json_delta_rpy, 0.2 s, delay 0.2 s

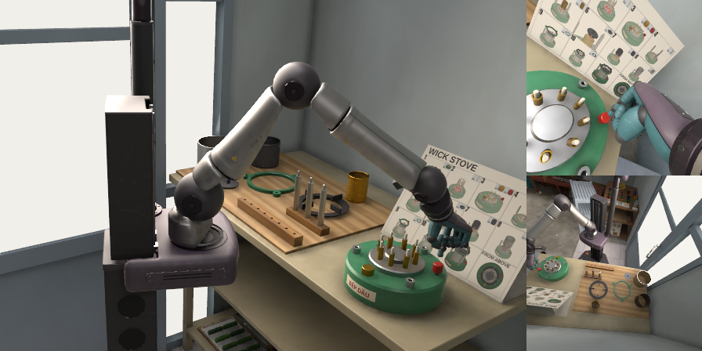R 627 -142 128, 1 1 -100, 93 36 2, 0, tips 22 44 80, 17 48 125, 6 44 74, -10 40 66, -22 39 60. Base. Camera -98 -1204 776, 23 90 -37, 97 -22 6

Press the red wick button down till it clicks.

{"arm": {"position": {"x": 0.0, "y": -0.8, "z": -0.9}, "rotation": {"roll": 0.6, "pitch": -0.9, "yaw": -0.1}}}
